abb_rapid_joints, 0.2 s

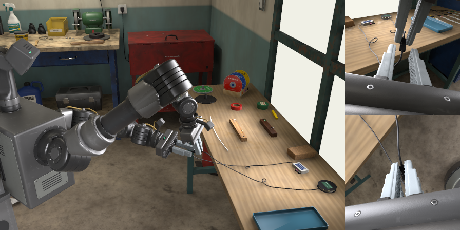R joints -29 136 24 117 -56 11 45, 500 -441 114, 27 -14 -95, -95 -22 -23, 9. L joints 68 -20 -81 68 -8 -15 -128, 494 -405 100, 26 -96 -13, -95 -22 -23, 23. Torso joints 555. Camera -447 -1056 793, 71 56 -43, 61 -79 -1
T_ROB_R: MoveAbsJ [-28.9,136.4,23.9,116.8,-56.3,11.0,45.4], vmax, fine, tool0;
T_ROB_R: g_MoveTo 8.8;
T_ROB_L: MoveAbsJ [67.9,-20.1,-81.4,68.0,-8.4,-15.0,-127.7], vmax, fine, tool0;
T_ROB_L: g_MoveTo 22.9;
Set_torso [555.0];

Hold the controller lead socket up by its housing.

T_ROB_R: g_MoveTo 0.0;
T_ROB_L: MoveAbsJ [67.7,-21.2,-81.7,65.8,-7.9,-13.9,-128.2], vmax, fine, tool0;
